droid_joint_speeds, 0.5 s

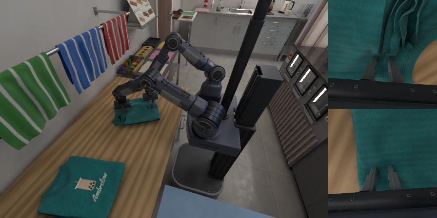R joints -18 61 -15 92 16 38 59, 471 -60 839, -13 26 -96, 88 48 1, 22. L joints -16 76 -17 53 7 48 -54, 650 41 841, 10 -17 -98, 88 48 0, 24. Torso joints 581. Base. Camera 138 738 1650, 20 -69 -69, -96 -28 0

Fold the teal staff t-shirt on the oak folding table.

[-0.06, 0.03, -0.03, -0.08, -0.26, 0.08, -0.27, 0.80, -0.09, -0.15, -0.17, 0.39, 0.07, -0.19, 0.43, 0.78, 0.000, 0.000, 0.000, 0.000]
